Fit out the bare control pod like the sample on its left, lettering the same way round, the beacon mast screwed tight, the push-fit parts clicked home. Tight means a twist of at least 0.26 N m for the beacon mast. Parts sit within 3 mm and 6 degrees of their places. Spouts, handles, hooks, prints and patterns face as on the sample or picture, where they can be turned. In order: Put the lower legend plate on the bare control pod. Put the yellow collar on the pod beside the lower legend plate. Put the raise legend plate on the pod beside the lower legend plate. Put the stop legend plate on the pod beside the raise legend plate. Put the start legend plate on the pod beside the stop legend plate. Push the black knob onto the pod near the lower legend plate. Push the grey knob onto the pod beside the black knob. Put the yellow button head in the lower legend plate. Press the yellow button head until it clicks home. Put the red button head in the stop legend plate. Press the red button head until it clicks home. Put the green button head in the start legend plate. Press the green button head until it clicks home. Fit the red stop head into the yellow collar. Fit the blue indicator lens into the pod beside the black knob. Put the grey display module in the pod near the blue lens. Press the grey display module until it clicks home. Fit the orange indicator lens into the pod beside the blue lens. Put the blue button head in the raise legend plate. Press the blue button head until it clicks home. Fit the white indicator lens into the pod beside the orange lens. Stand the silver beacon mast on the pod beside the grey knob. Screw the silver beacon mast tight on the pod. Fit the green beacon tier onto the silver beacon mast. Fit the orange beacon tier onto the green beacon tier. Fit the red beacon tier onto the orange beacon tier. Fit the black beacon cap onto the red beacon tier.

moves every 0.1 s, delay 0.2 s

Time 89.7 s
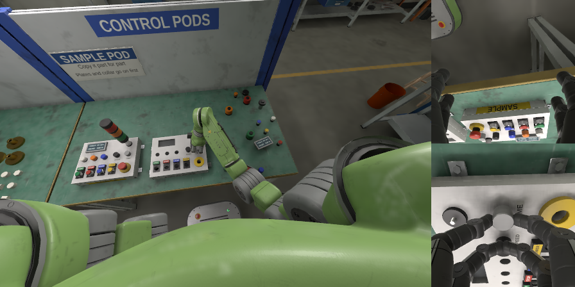C562 R474671337476597496514500401019t518483645i518518645m482504641r482495641e533629279 L355658239503595532400500510126t518574647i518426647m482426647r482574647e425622233 E490562

R506520497
R506521497498500499500
hold
hold
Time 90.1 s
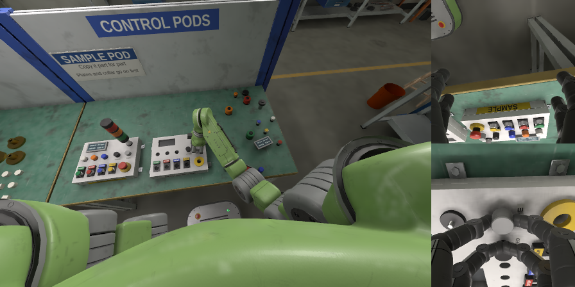C562 R474673338477597496515500401019t518482645i518517644m482504641r482495641e532630280 L355659239503594533400500510126t518574647i518426647m482426647r482574647e425622234 E490562

hold
R502508498499500501500t501517493i500475490m500484491r500516491
R501502499t501500500i500499500m500499500r500501500
R500501499499500502500t500499500i500501500m500501500r500499500
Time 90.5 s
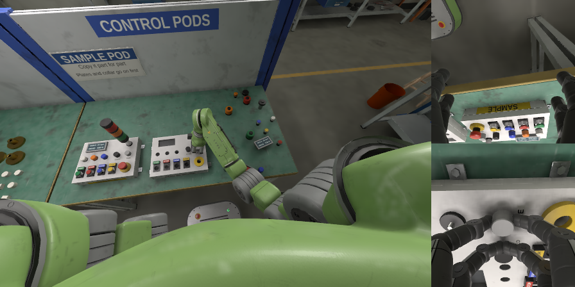C562 R474673338477597497515500401019t517482645i518517644m482504641r482495641e532630280 L355658239503595533400500510126t518574647i518426647m482426647r482574647e425622234 E490562

R501501500t500499500i500501500m500501500r500499500
R501500499t500499500i500501500m500501500r500499500
R502498499t500498500i500501500m500502500r500498500
R506488501t500493501i500506501m500512502r500488502
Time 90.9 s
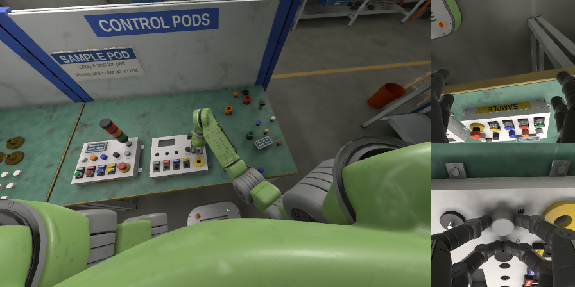C562 R474673337476597496515500401024t518480645i518520645m482507642r482492642e532630278 L355658239503595532400500510126t518574647i518426647m482426647r482574647e425622233 E490562

R515478504500501500500t500492501i500507501m500515503r500485503
R535478509501505499500t500495501i500505501m500514504r500486503
R554485514501509498500t501500501m500510503
R565494517500513496500r500495502
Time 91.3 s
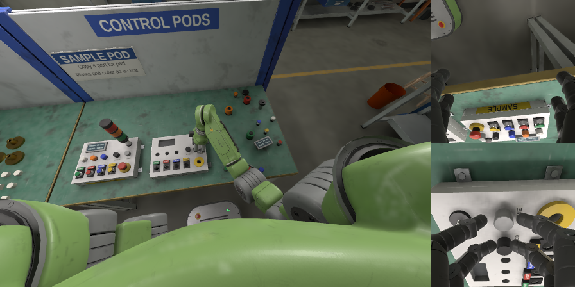C562 R478667338476597496514500401037t518472646i518525646m482518644r482481644e533629279 L355658239503595532400500510126t518574647i518426647m482426647r482574647e425622233 E490562

R567500519499517495500
R567504521499519494500
R566505522499520493500m500501500r500499500
R566505523499520493500
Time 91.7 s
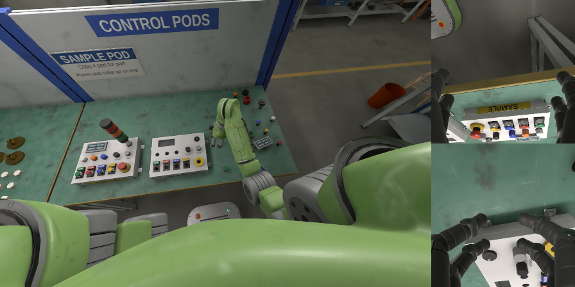C562 R504665346480598501493499400037t519473647i518526646m482525646r482474647e540628277 L355658239503595532400500510126t518574647i518426647m482426647r482574647e425622233 E490562

R566504524499520494500
R566504525499519494500
R566504526498519494500
R566504528498520494500
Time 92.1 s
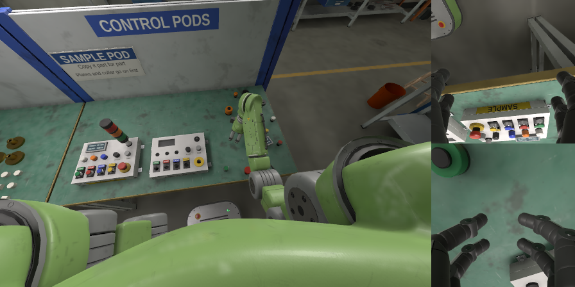C562 R531667356489599503466499406037t519473647i518526646m482526646r482473647e545627280 L355658239503595532400500510126t518574647i518426647m482426647r482574647e425622233 E490562

R566504528497520494500
R564505528498517495500
R560506527498514496500
R547509521499509497500
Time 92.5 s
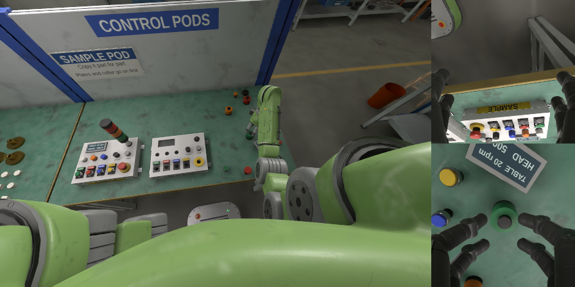C562 R557669367496600501442498419037t519473647i518526646m482526646r482473647e551624290 L355658239503595532400500510126t518574647i518426647m482426647r482574647e425622233 E490562

R532511513
R516508506
hold
hold
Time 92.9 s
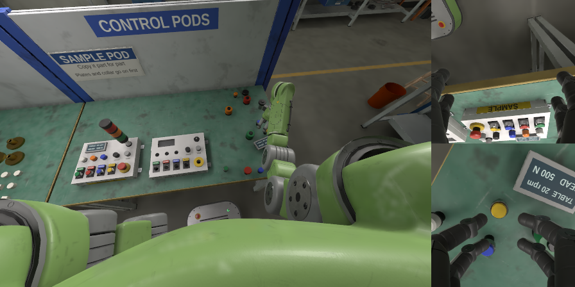C562 R574673375499600499434498425037t519473647i518526646m482526646r482473647e557621300 L355658238503595532400500510126t518574647i518426647m482426647r482574647e424622233 E490562

hold
hold
hold
hold
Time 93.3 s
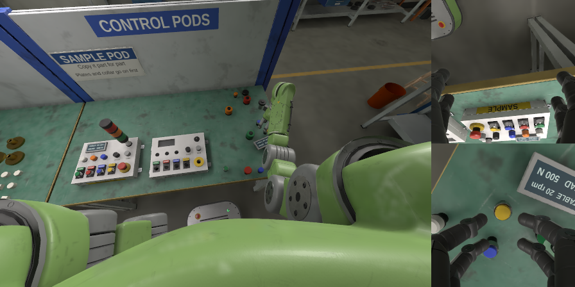C562 R574673375499600500434499425037t519473647i518526646m482526646r482473647e558621301 L355658238503595532400500510126t518574647i518426647m482426647r482574647e425622233 E490562

R500500500
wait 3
R501508499
R501515498
R501519498500500499500
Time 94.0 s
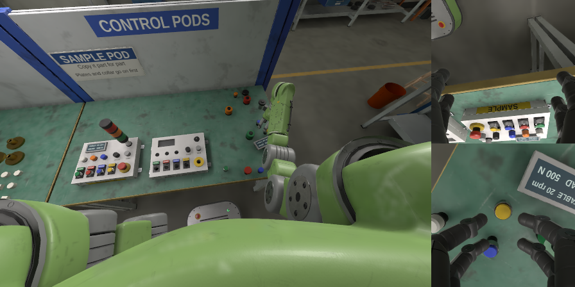C562 R574673375499600500434499425037t519473647i518526646m482526646r482473647e558621301 L355658238503595532400500510126t518574647i518426647m482426647r482574647e425622233 E490562

R500516499
R500510499
R501502499501500500500
R501499499
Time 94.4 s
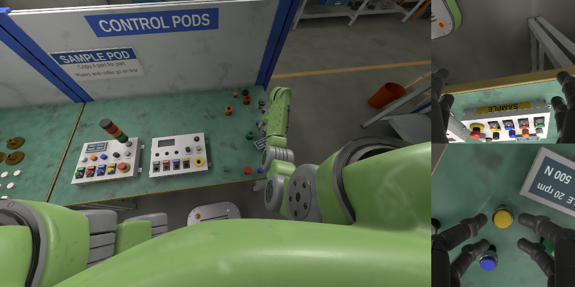C562 R574680375500600499434500425037t519473647i518526646m482526646r482473647e558623300 L355658238503595532400500510126t518574647i518426647m482426647r482574647e425622233 E490562

hold
Rt500503500i500498500m500498500r500503500
Rt500509500i500492500m500492500r500508500
Rt500512500i500489500m500489500r500512500
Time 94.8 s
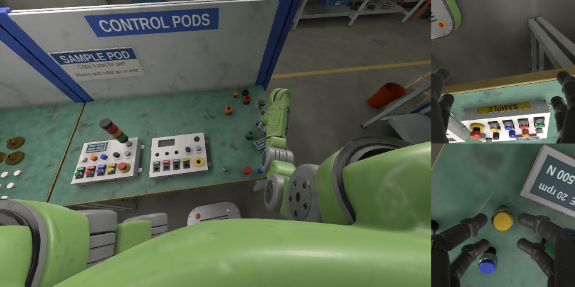C562 R574681375500600500434500425037t519474647i518526646m482526646r482473647e558624300 L355658238503595532400500510126t518574647i518426647m482426647r482574647e425622233 E490562

Rt500504499i500496499m500496499r500505499
Rt500513494i500481492m500482492r500519492
Rt500525487i500464481m500468482r500532482
R500498499t500532482i500457473m500462476r500537475
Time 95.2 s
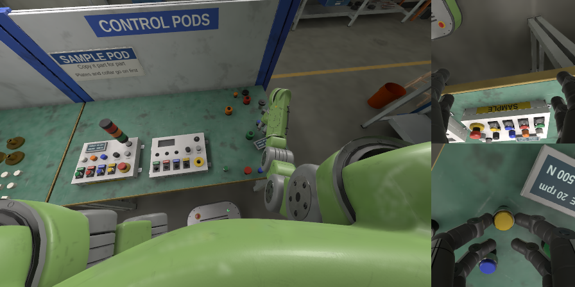C562 R574681375500600500434500425024t519481647i518521646m482517646r482483646e558623300 L355658238503595532400500510126t518574647i518426647m482426647r482574647e425622233 E490562

R497487497i500457473m500473482r500527481
R492475494t500533482i500455472m500472482r500529481
R478467486500497500500
R462466478500492500500
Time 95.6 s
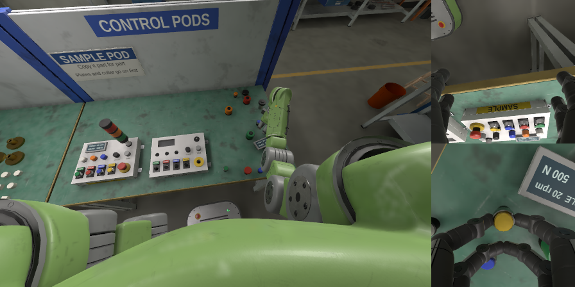C562 R573678374500600500434501425020t519483645i518519645m482505640r482495640e557623299 L355658238503595532400500510126t518574647i518426647m482426647r482574647e425622233 E490562

R450472471499482500500
R444480467499471500500
R443489466499463500500t499531483i500456473r500528481
R442494466499459501500
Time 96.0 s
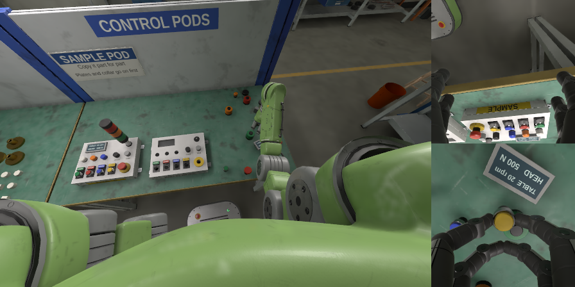C562 R557665365501600501448501415020t519483646i518519645m482505641r482496641e552623292 L355658238503595532400500510126t518574647i518426647m482426647r482574647e425622233 E490562

R442498466499458501500
R441499466499458501500i500456474m500473483r500527482
R441500465499458500500
R441500465499458500500
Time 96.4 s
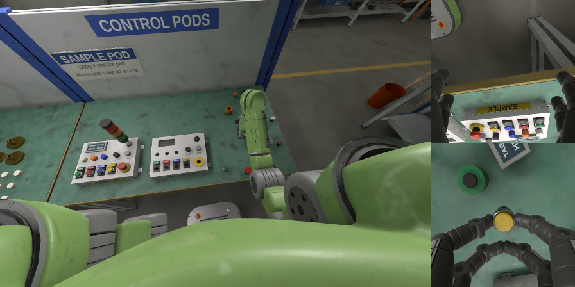C562 R534663352501600501502501400020t518483646i518519645m482505641r482496641e545622280 L355658239503595532400500510126t518574647i518426647m482426647r482574647e425622233 E490562

R442500465499458501500t501530484m500473482e493492484 Le500501500
R441500465499457501500
R441500465499458501500i500457474r500526482
R442500465499458501500
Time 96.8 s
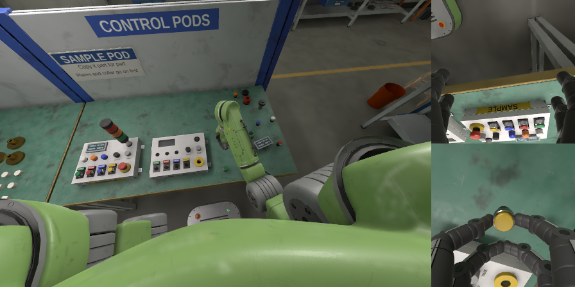C562 R509663338501600501558500418020t518483646i518519645m482505641r482495641e542622271 L355659239503595532400500510126t518574647i518426647m482426647r482574647e425623233 E490562

R442500466499458501500i500457475m500474483r500526483
R442501466499459501500
R442502466499465501500
R446503468500473501500
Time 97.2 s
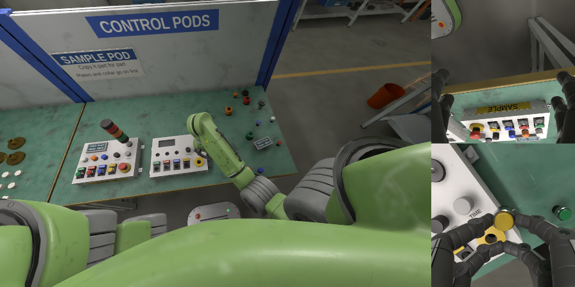C562 R485664324501600501594499465020t519483646i518519645m482505641r482495641e537619269 L355659239503595532400500510126t518574647i518426647m482426647r482574647e425623233 E490562

R457505475500484501500
R471507482
R486505490
R496501496
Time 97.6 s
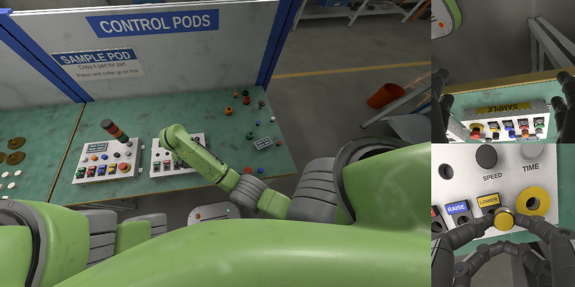C562 R465665312501600501600499496020t519483646i518520645m482505641r482495641e529619270 L355659239503595532400500510126t518574647i518426647m482426647r482574647e425623233 E490562

Rt500529485
hold
R501501499500499501500
R500505499
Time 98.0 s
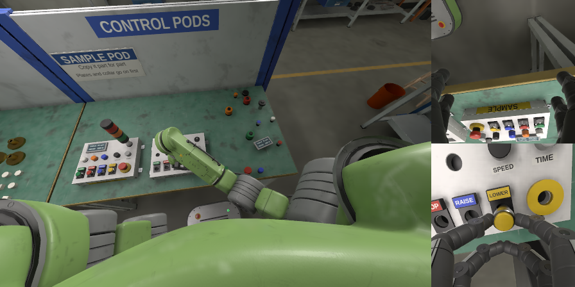C562 R463666310501600500600499496020t519483646i518519645m482505641r482495641e527619270 L355659239503595532400500510126t518574647i518426647m482426647r482574647e425623233 E490562

R500508500499499501500
R500509500
R501508500
R501507499
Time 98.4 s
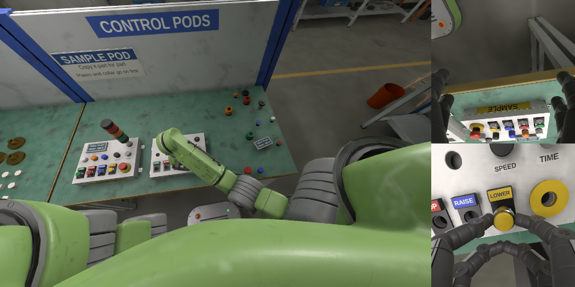C562 R463669311500600499600500498020t519483646i518519645m482505641r482495641e527620270 L355659239503595532400500510126t518574647i518426647m482426647r482574647e425623233 E490562

R501507499
R501507499
R501509499
hold
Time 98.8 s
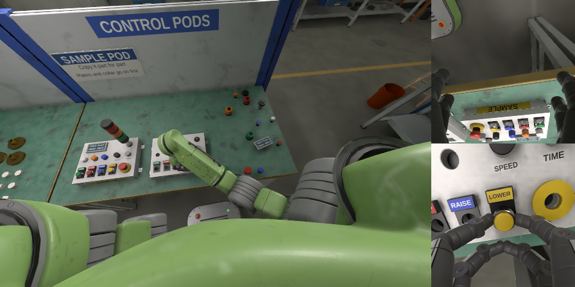C562 R462671311499600500600501498020t519483645i518520645m482505641r482495641e527621270 L355659239503595532400500510126t518574647i518426647m482426647r482574647e425623233 E490562

hold
Rt499529484i500457475
hold
R502508501
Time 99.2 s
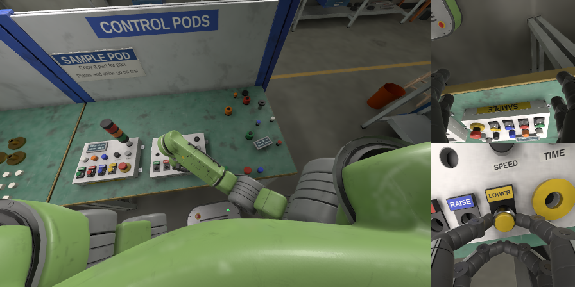C562 R462672311499600501600501497020t519484645i518520645m482505641r482495641e527622271 L355659239503595533400500510126t518574647i518426647m482426647r482574647e425623234 E490562

R502511501t500530484i500455474m500473482r500527481
R503514501i500454473m500472481r500528481
R503514501
R503507500t501531483r500528480
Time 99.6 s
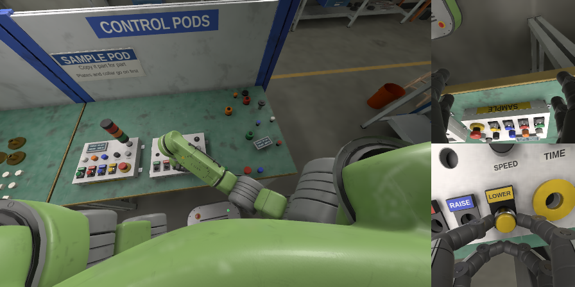C562 R462673311499600501600501497020t518484645i518520646m482505641r482495641e527622270 L355659239503595532400500510126t518574647i518426647m482426647r482574647e425623234 E490562

R502502499
R501499500
R501498500
hold
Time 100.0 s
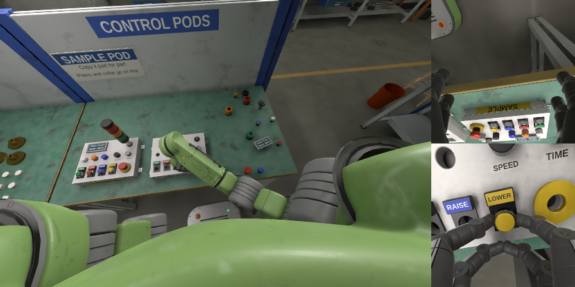C562 R463673311499600500600501498020t519485645i518521646m482505641r482495641e528623270 L355659239503595532400500510126t518574647i518426647m482426647r482574647e425623233 E490562

hold
Rt500530483i500455473r500527481
hold
Ri500456474m500473482r500527482
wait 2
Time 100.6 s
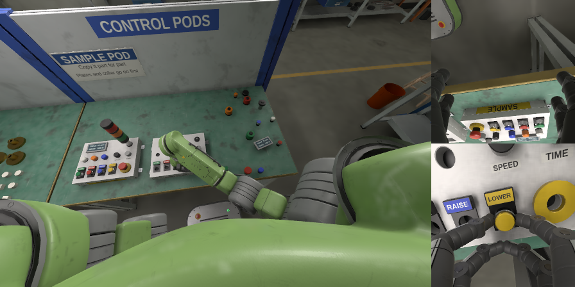C562 R463673311499600499600501498020t519484645i518521646m482505641r482495641e527622270 L355659239503595532400500510126t518574647i518426647m482426647r482574647e425623233 E490562

hold
R501499500t500516493i500475490m500485492r500515492
R501498500t500501500i500499500m500499500r500501500
R501499500t500499500i500501500m500501500r500499500
Rt500499500i500501500m500501500
Rt500499499i500501499m500501499r500499499
R502498499t500498500i500501500m500502500r500498500
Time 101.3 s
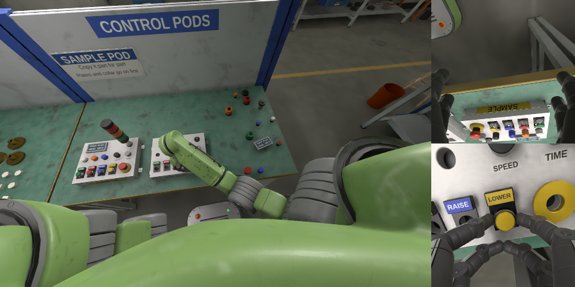C562 R463673311499600499600501498025t519482646i518523646m482507642r482493642e527622270 L355659239503595532400500510126t518574647i518426647m482426647r482574647e425623233 E490562

R502494499t500498500i500502500
R501490499i500501500m500501500r500499500
R502487499t500499500i500499500m500504501r500496501
R502487499i500498500m500509503r500490503
R502491499t500498501m500511504r500489504
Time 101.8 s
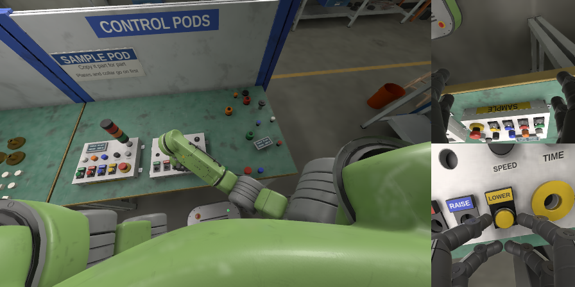C562 R463671311499600499600501498029t519480645i518525646m482509642r482492642e527621270 L355659239503595532400500510126t518574647i518426647m482426647r482574647e425623233 E490562

Rm500509503r500490503
Rt500498501m500506502
R501500500m500504501
Rt500502500i500498500m500499501r500501501
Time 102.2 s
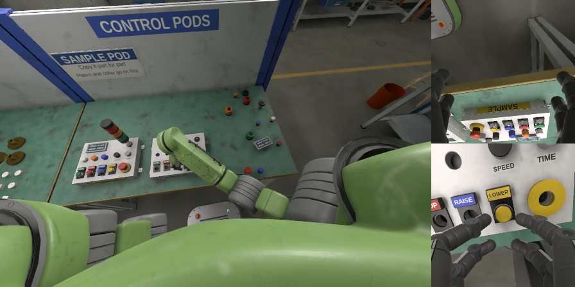C562 R463667310499600499600501498029t519478646i518523646m482519645r482481646e527620270 L355659239503595532400500510126t518574647i518426647m482426647r482574647e425623233 E490562

R501500500501501500500t500505500i500496500m500496500r500503500
R500501500501501499500r500504500
Rt500505500i500496500m500495500r500504500
R501501500t500505500i500496500m500496500r500504500
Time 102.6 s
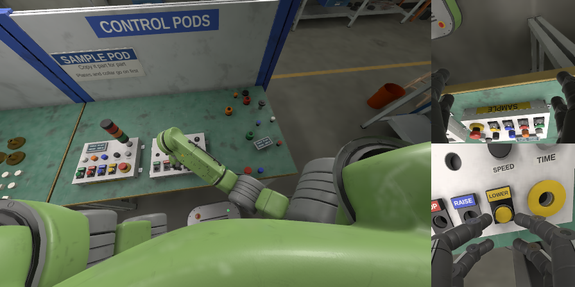C562 R463667311500600500600500497024t519481646i518520646m482519646r482480646e527620270 L355659239503595532400500510126t518574647i518426647m482426647r482574647e425623233 E490562

Rt500505500i500496500m500496500r500504500
R502499499t500505500i500496500m500495500r500504500
R501499499t500505500i500496500r500504500
R501501499t500505500i500496500m500496500r500504500
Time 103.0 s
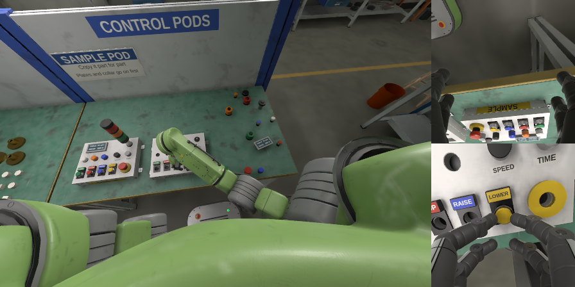C562 R463668311500600500600500497013t519487646i518516646m482515646r482485646e527620270 L355659239503595532400500510126t518574647i518426647m482426647r482574647e425623233 E490562

R501506499t500505500i500496500m500495500r500504500
R502510499t500505500i500496500r500504500
R504514499499500499500t500499500i500496500m500495500r500504500
R505518499498500498500m500495500r500504500
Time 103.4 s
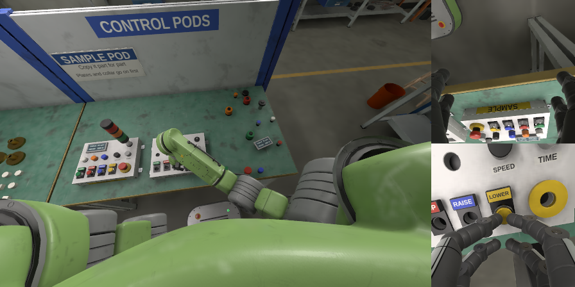C562 R463668311500600501600500497003t519493647i518512646m482509647r482489646e527620270 L355659239503595532400500510126t518574647i518426647m482426647r482574647e425623233 E490562

R506521499r500504500
R506520499498500498500i500498502r500504500
Rt500500501
Rt500499500i500499502
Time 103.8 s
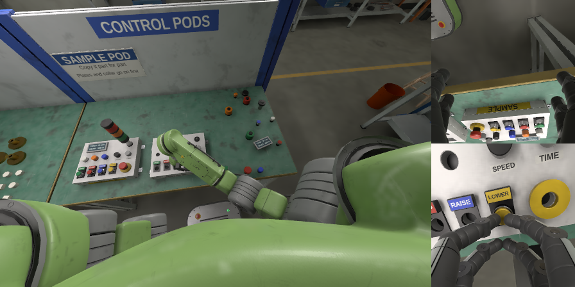C562 R463670312500600501600500497003t519490646i518509645m482506647r482492647e527621271 L355659239503594533400500510126t518574647i518426647m482426647r482574647e425623234 E490562

Ri500499502
Ri500499502
R505518500t500498501i500505502m500506499r500494499
R503509500497500499500t500492501i500513503m500512499r500489499
R502500502498500500500t500485501i500521503m500517499r500484499
